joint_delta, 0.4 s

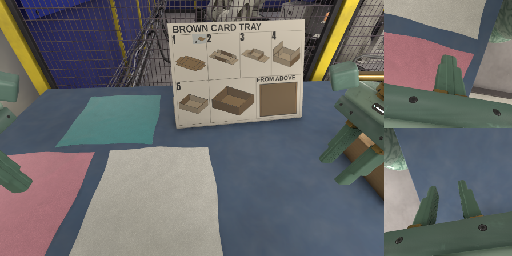R joints 152 65 -110 127 -93 103 -63, 436 -242 145, 1 18 -98, 100 1 1, 31. L joints 151 66 -108 129 -94 104 -61, 432 241 144, 1 -18 -98, -100 -1 -1, 0. Torso joints 124. Base. Head -3 40. Camera 259 -4 382, 77 -4 -64, -5 -100 0

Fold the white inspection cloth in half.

R500501500500500500499500 L500499500500500500501503 B500542500
